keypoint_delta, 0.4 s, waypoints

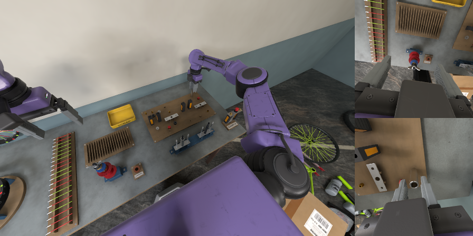R 107 543 634, 0 100 -1, -48 1 88, 30. L -357 308 186, 0 100 0, 89 0 45, 94. Base. Head -27 55. Camera 620, 0 82 58, 100 0 0

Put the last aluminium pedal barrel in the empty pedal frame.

R500515500500500500500500500 L500500500 B500500500
